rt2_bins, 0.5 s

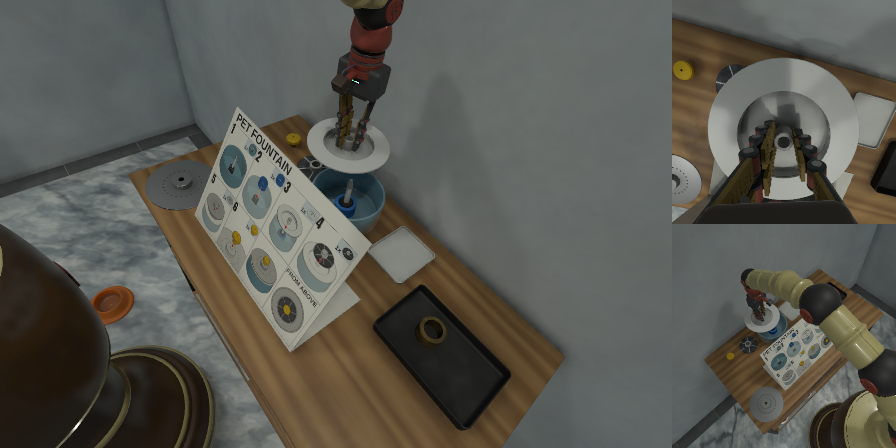R 751 -253 215, 0 0 -100, 0 -100 0, 22. Base. Camera 190 -510 687, 56 25 -79, 54 -83 12

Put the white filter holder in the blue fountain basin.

0 113 105 94 128 128 128 254 128 128 128
